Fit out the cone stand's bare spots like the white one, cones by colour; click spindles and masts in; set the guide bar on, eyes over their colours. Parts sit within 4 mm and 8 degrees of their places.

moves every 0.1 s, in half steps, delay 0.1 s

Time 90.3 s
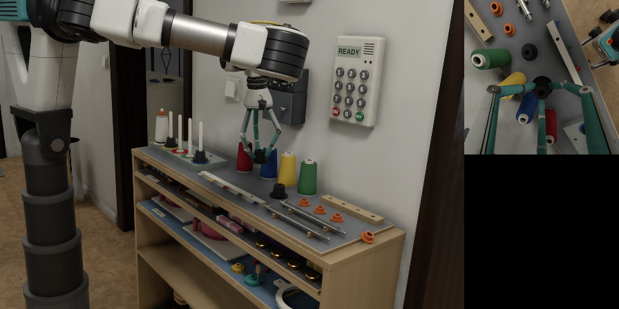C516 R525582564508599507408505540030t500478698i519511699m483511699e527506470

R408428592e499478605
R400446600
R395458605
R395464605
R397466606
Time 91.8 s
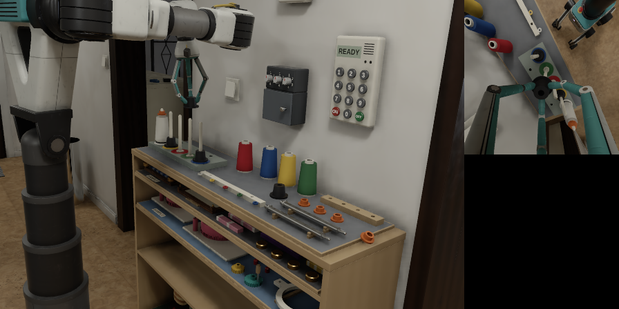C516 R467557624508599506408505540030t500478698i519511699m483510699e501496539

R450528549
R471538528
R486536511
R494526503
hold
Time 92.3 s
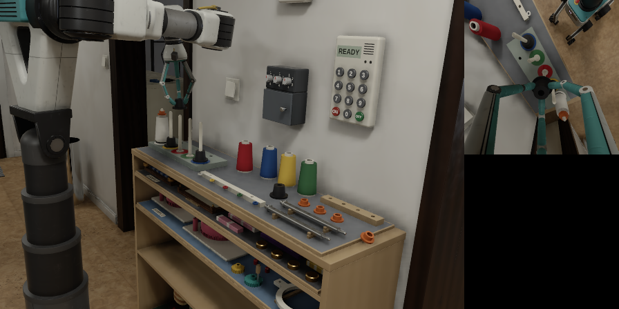C516 R457563634508599506408505540030t500478698i519511699m483510699e491499547

hold
hold
hold
R499504501500500503500
R500512506
R500520506499500504500i485488494
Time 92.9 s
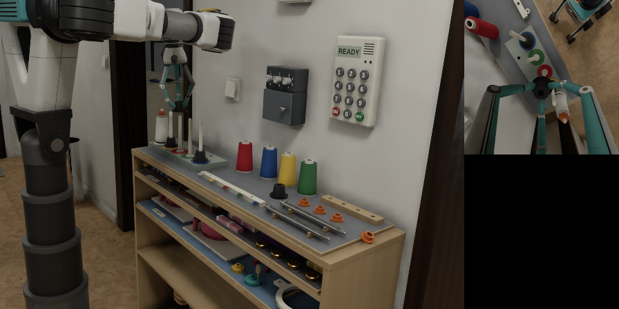C516 R457564635508600506408504540030t500478698i519511699m483510699e491500547

R499524504
R499528501
R497534500
R497556500
R497578500
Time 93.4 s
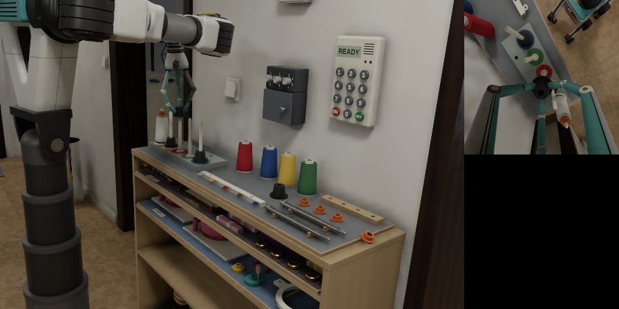C516 R457570635506600506408503540030t500478698i519511699m483510699e490504547

R497598500e490546498
R496606499
R499602499
R497592497
R499574499501500499500
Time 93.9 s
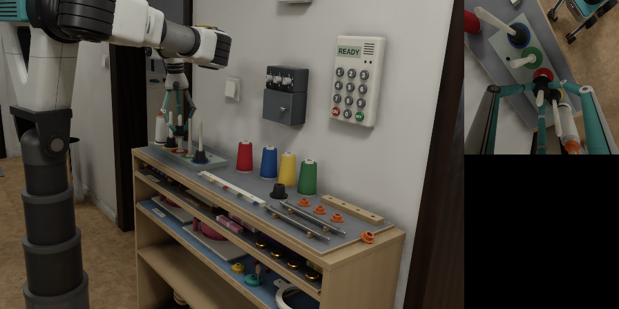C516 R457590635506600505408503540030t500478698i519511699m483510699e488513546

R497560500
R497542500
R497528500
hold
hold
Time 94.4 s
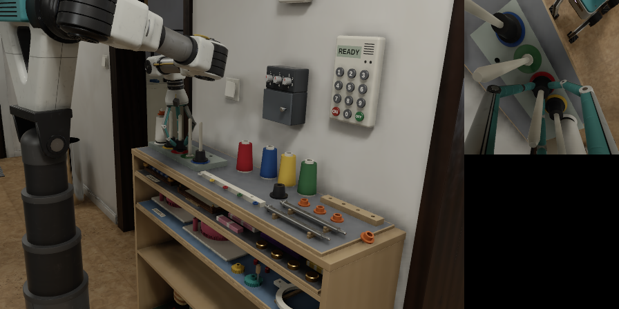C516 R457601635506600506408504540030t500478698i519511699m483510699e486518546

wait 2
R497500500t500506499i492495498m507495498
Rt500501500i500500501m500500501
Rt500499500i501500500m499500500
R497496500t500499500i501500500m499501500
R497488500t500498499i502501499m498501499
R497474500t500497500i502501500
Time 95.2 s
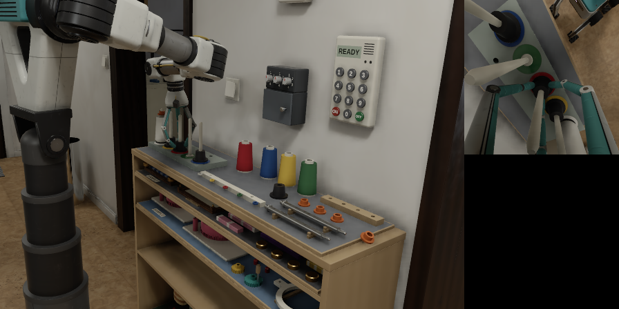C516 R457601635506600506408504540034t500476699i521512699m481511699e486518546

R499450499t500491500i507504500m491505500
R499428496t500487501i511506501m487507501e514460503
R504400493
R506378489i506504500
R514366480
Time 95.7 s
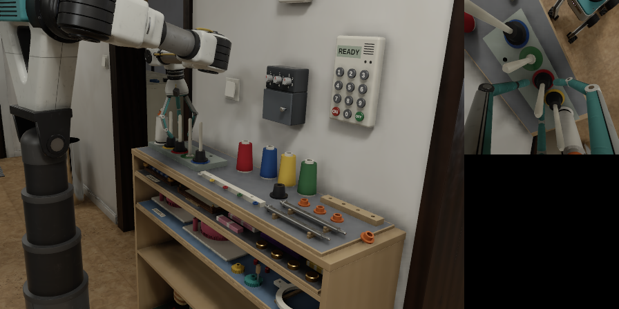C516 R458586635506600506408503540062t500462699i533518700m468519700e490510546

R523366469497500500500
R539380454
R553398440497500503500
R568434423e572468433
R579466409497500503500
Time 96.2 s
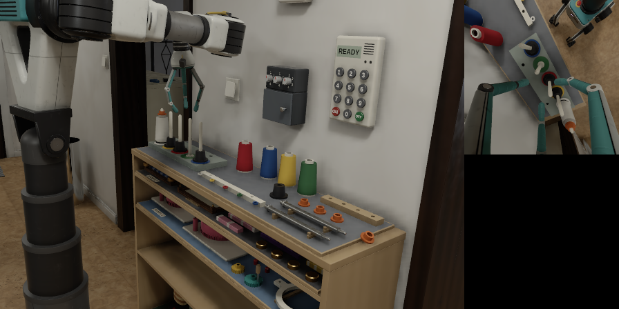C516 R466563625506600506408503540063t500462699i533519699m468519700e501500538

R585498401
R588518398496500501500
R589530397
R589536399497500503500
R588538398497500503500
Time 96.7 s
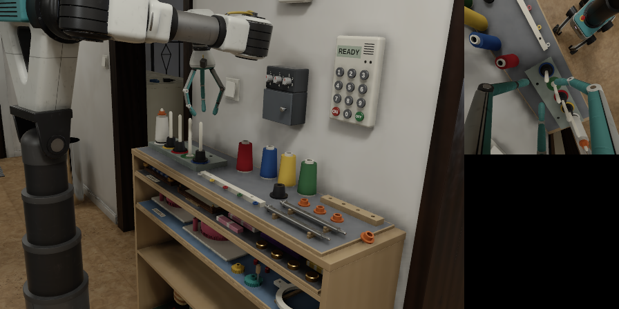C516 R485566605504600504408502540063t500462699i533519699m468519700e516502517

R588540398e547514385
R588542398496500501500
R586544399
R586542399497500503500
R588540398
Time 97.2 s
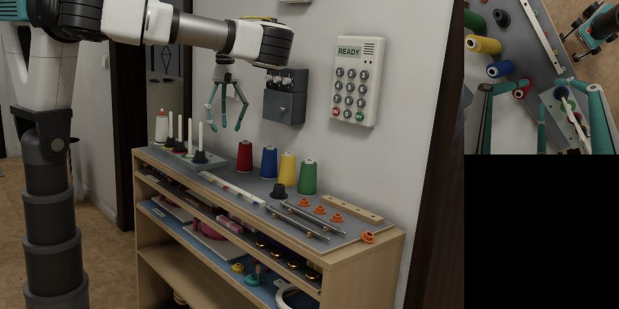C516 R504575584503600502408501539063t500462699i533519699m468519700e524506493

R591534398499500501500
R591532398497500500500
R591528398496500501500
R589526397e503490397
R591526395e499488398
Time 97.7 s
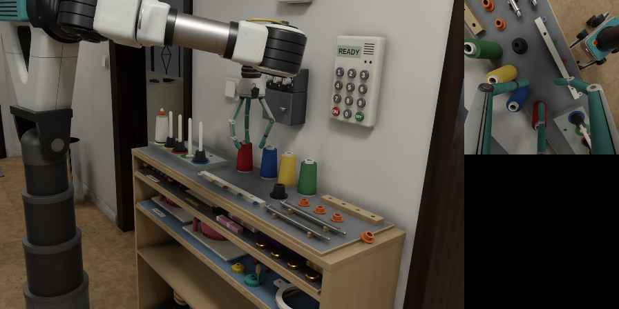C516 R521582565501600501408501539063t500462699i533519699m468519700e527507475

R588528398499500501500e494488402
R582534406
R570540420
R549546441
R530548462
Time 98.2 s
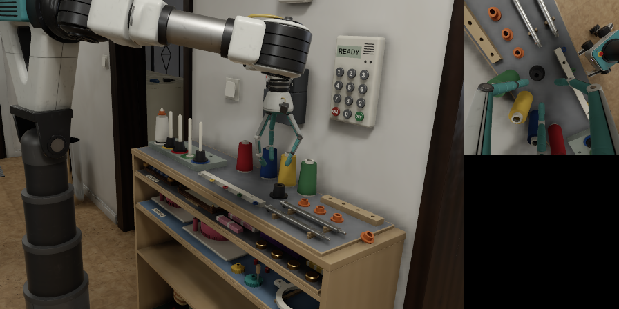C516 R539590545500600500408500539063t500462699i533519699m467519700e526505455

R513542482
R504532493
R499518499
hold
hold
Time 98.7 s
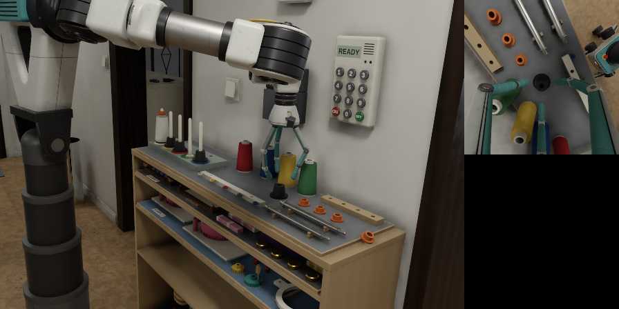C516 R541597543500600500408500539063t500462699i533519699m467519700e525507454

hold
R496504501t500502500i498499500m503498500
R497512503t500505500i496498500m505497500
R497528503
R499542504t500505500i496498500m505497500
R499546501t500505500i496497500m505497500
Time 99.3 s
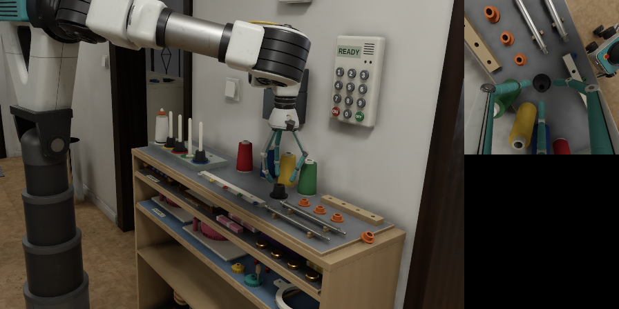C516 R541601543500600500408500539053t500467699i530517699m473516700e525509455

R499544501t500505500i496497500m505497500
R499530499500500500500t500505500i496497500m505497500
R497520500t500505500i496498500m505497500
R497510500t500504500i496498500m505497500
Rt500505500i496498500m505497500
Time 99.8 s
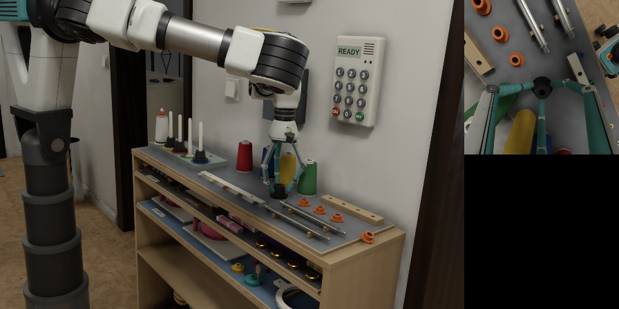C516 R542607543500600500408500539038t500475699i524513699m480512700e525511456

Rt500504500i496498500m505497500
Rt500504500i496498500m501500500
Rt500503499i496498499m505497498
Rt500508497i489494496m512493495
Rt500509497i487492496m514492495
hold
R497492500
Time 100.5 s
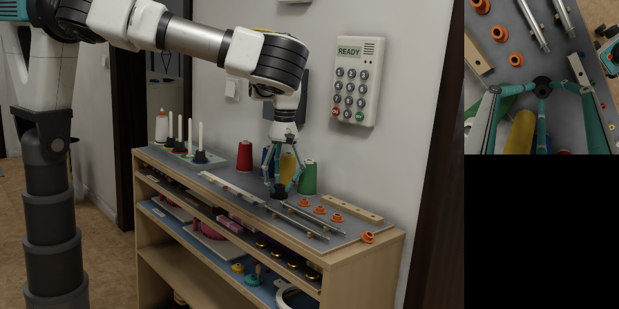C516 R542608543500600500408500539030t500479699i521512699m484509699e525512456

R497484500i488493496m512494496
R494466503
R491444506
R479422518e507472504
R464406535e510468519
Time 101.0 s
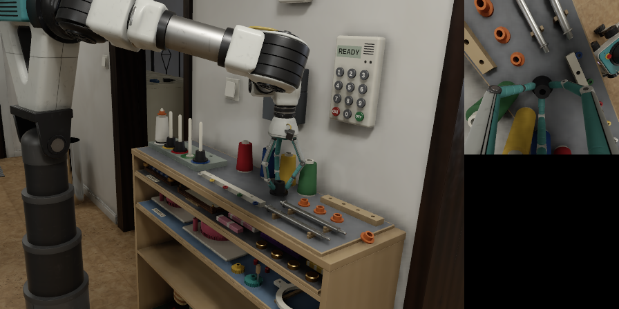C516 R541604544500600500408500539030t500479699i521512699m484509699e525510455

R444406557
R425418575
R411436589
R402450598
R401458602
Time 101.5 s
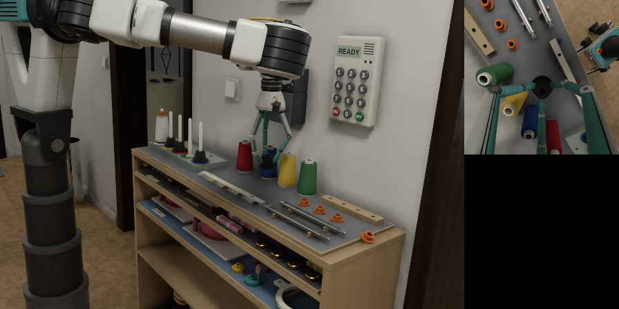C516 R529586557500600500408500539030t500479699i521512699m484509699e527506468

R400458603e499498605
R401454602
R402446598
R405438595
R407432593
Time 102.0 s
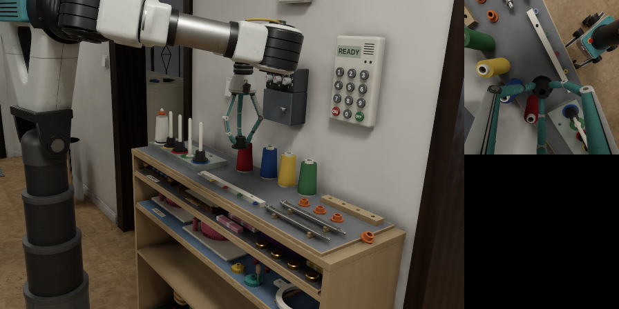C516 R509577578500600500408500539030t500479699i521512699m484509699e525505490

R407432593
R407436596
R404440596e462472610
R404444599e455468611
R402448598
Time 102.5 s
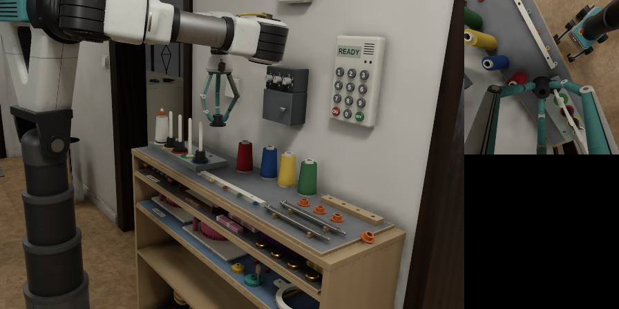C516 R490565597500600500408500539030t500479699i521512699m484509699e518500513

R404456596
R410466591
R420482581
R435502563
R456522543
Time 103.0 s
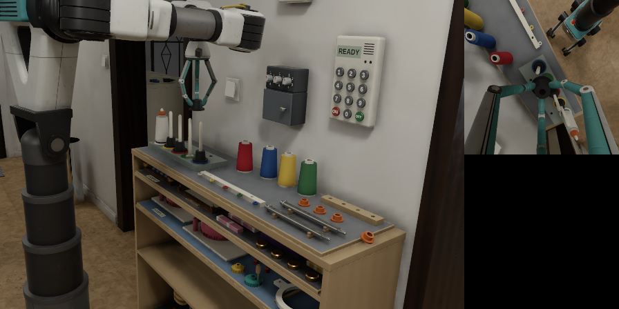C516 R472558616500600499408500539030t500479699i521512699m484509699e506497533

R473532524
R487532510
R494524503
hold
hold
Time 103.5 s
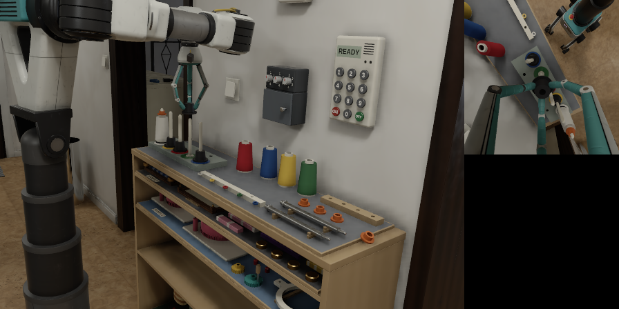C516 R468564620500600500408500539030t500479699i521512699m484509699e503500536

hold
hold
R499504504
R501510507
R501520507499500501500
R500524506i487492496m511494497
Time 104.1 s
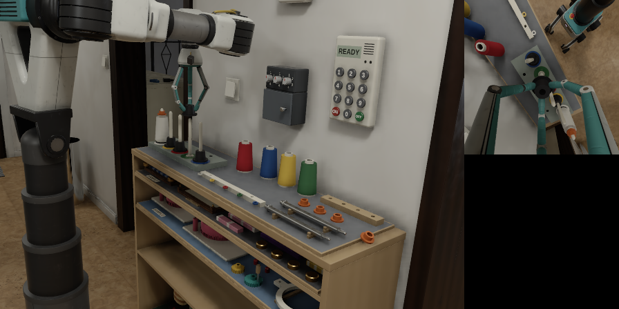C516 R468565621500600500408500539030t500479699i521512699m484509699e503501536

R499530501
R497536500
R496556499e499524496
R497578500
R497598500
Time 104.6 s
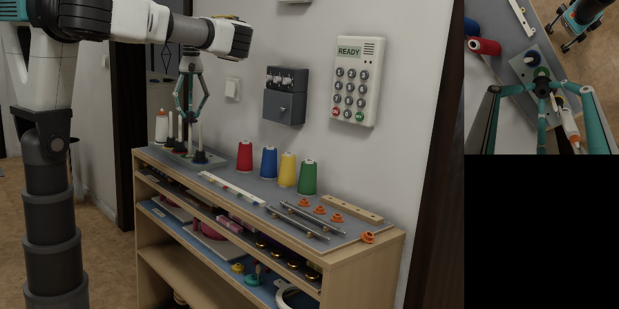C516 R468573621499600499408499539030t500479699i521512699m484510699e502505536

R497608500
R497602500
R496590499
R496574499
R497558500
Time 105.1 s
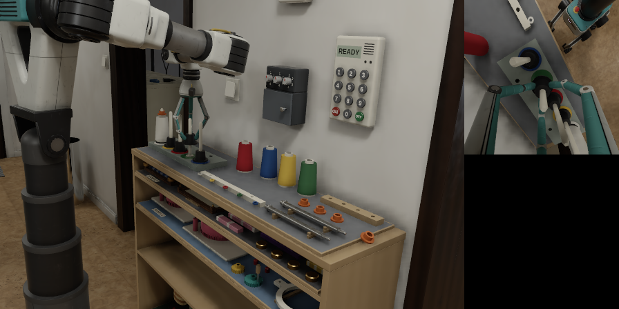C516 R468594621499600499408499539030t500479699i521512699m484509699e500516535

R497542500
R497526500
R497514500501500499500
hold
hold
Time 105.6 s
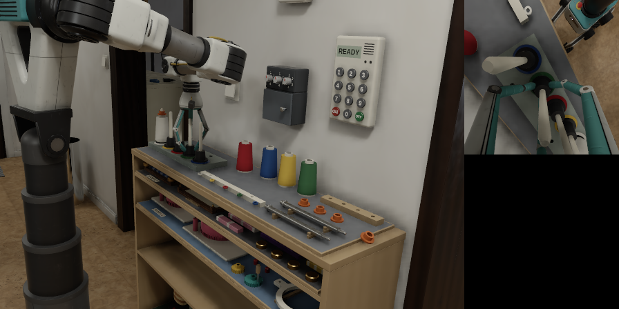C516 R468601621499600500408499539030t500479699i521512699m484509699e498519535

R499498499
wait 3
R497500500t500506499i490494497m508495498
Rt500502499i497498499m503498499
Rt500499500i501500500m499500500
R497496500t500499500i501501500m499501500
R497488500t500498500i501501500m498501500
R497474500t500498500i502501500m498501500
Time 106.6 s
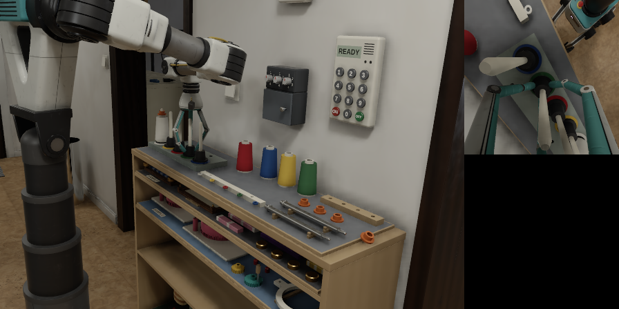C516 R468601621499600500408500539034t500477699i523513699m482510700e499519535

R499448499t500494500i505503500m494504500e511470500
R500422497t500489500i509505500m488507500
R504394493t500487501i510506500m486508500
R507374487500498500500i506504500
R519368473504494499500
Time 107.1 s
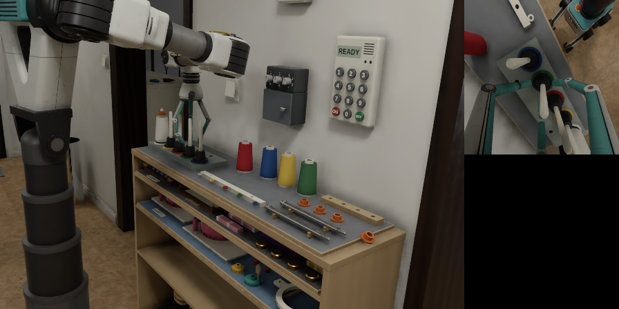C516 R469588621499600500408500539060t500464700i532518699m469518700e502511534

R530374462507490496500
R545402445510488493500e559452434
R559434432511486492500e563466416
R572474416513482493500
R583504405514480492500
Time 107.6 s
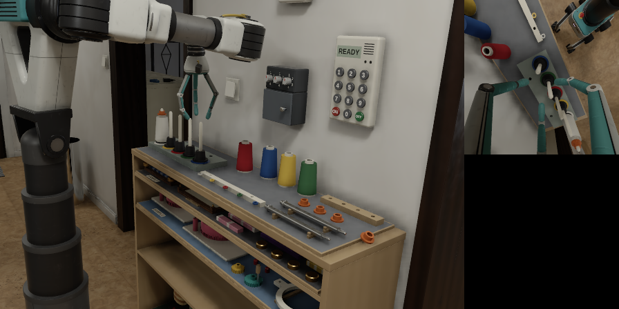C516 R478568612503600507405501532064t500462700i533519699m466519700e514502521

R585524392514480492500
R584528385516480490500
R574524378516480490500
R567514371516480490500
R560506366516480490500
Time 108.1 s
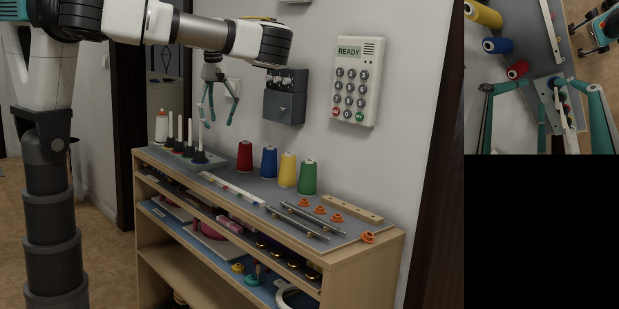C516 R496572590507598519402503519064t500462700i533519699m466519700e526506488

R561500368516480490500e511486308
R574500378516480490500
R591502395516480490500
R610508418516480490500
R625512440516480490500
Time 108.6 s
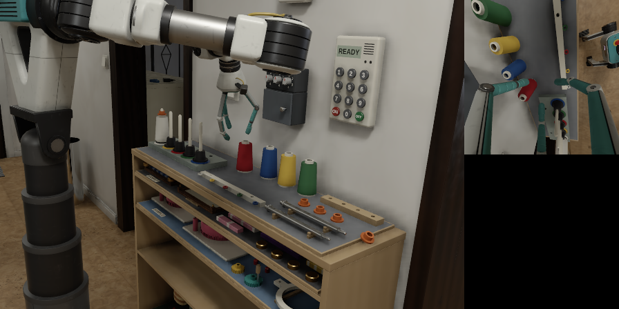C516 R512573566510594532401509505064t500462700i533519699m466519700e525503452

R634516457516480490500
R633518468516482490500
R623520475511484492500
R606522483509490494500
R581526494506494494500
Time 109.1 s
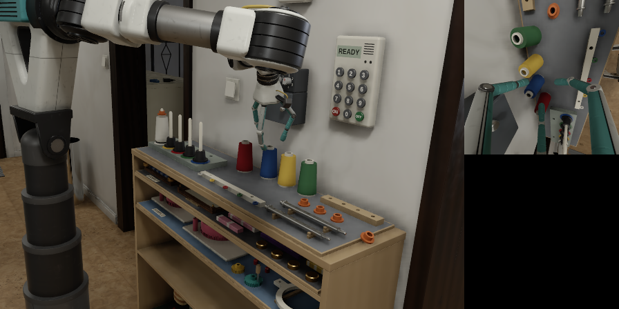C516 R539576559510590542401514493064t500462700i533519700m466519700e521501438

R554530504
R528528509
R510524510
R501514507500500500500
hold
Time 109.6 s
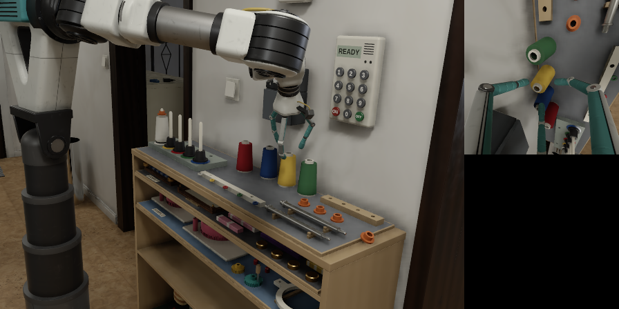C516 R548582560510589544402516492064t500462700i533519700m466519700e522503439

hold
hold
R499504504
R500512511
R503528520e505510520
R504540527e508512531
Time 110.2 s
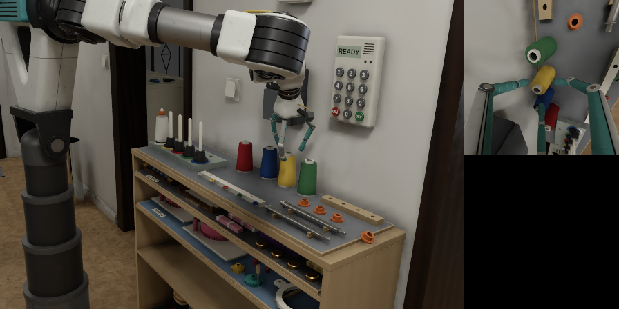C516 R549584561510589544402515492064t500462700i533519700m466519700e522504441

R504546527
R503542523
R500532517
R500520511
hold
